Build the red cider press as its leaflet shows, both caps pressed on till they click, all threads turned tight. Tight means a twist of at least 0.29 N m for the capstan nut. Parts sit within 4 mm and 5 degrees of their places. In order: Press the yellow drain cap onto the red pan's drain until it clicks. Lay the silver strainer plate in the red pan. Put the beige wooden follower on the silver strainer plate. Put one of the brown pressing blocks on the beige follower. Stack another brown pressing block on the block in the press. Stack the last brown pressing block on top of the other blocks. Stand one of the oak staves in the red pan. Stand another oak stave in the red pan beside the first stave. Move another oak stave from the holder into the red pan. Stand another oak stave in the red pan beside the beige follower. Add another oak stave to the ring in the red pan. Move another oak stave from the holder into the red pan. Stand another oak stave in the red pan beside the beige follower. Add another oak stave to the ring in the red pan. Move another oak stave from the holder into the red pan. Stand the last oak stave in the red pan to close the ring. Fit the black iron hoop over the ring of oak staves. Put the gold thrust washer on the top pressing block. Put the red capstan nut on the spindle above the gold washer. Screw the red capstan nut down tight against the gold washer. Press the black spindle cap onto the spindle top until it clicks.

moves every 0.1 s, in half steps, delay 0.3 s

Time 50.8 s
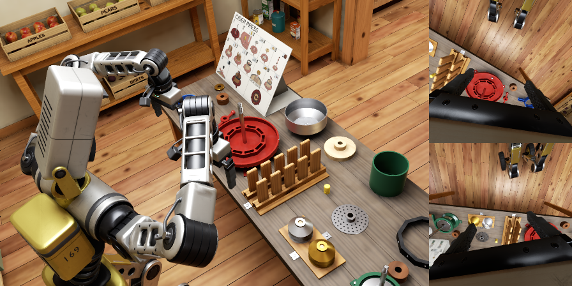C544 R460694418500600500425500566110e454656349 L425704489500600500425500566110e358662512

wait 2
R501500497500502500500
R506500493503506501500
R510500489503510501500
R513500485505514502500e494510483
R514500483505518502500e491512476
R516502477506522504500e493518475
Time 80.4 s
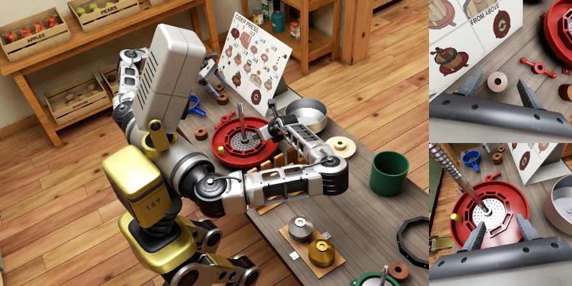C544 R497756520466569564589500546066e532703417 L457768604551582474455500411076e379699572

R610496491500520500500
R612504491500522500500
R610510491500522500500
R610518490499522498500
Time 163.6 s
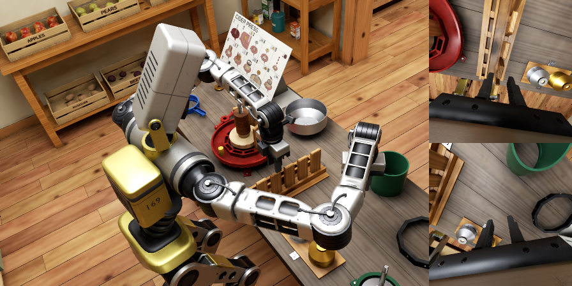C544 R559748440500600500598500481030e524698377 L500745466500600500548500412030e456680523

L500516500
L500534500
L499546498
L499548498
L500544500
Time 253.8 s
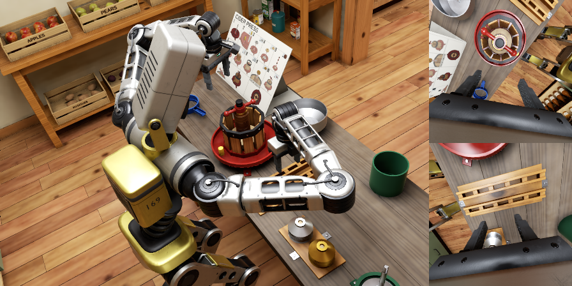C544 R511748469500600501588500548059e531697399 L462706536500600500434500425080e400673566

hold
hold
hold
hold
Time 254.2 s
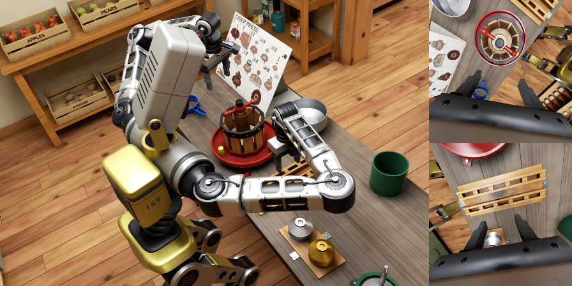C544 R511748469500600501588500548059e531697399 L462706536500600500434500425080e400673566

hold
hold
hold
hold
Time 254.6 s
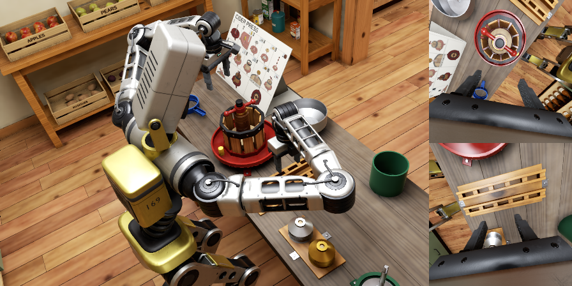C544 R511748469500600501588500548059e531697399 L462706536500600500434500425080e400673566

done
